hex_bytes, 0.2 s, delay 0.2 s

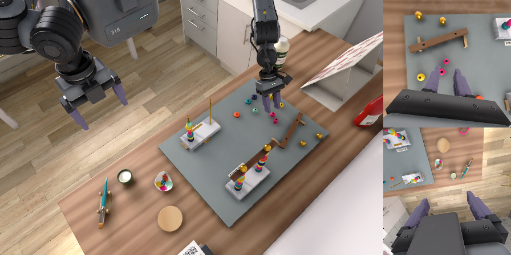R -234 462 350, 0 100 0, -77 0 -64, 94. L 273 815 605, 20 87 -46, -92 0 -40, 34. Base. Camera 894, -5 84 54, 100 6 0

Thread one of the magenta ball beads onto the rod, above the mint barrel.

8008008008008008000007EB7F4842800800800A3D800800800
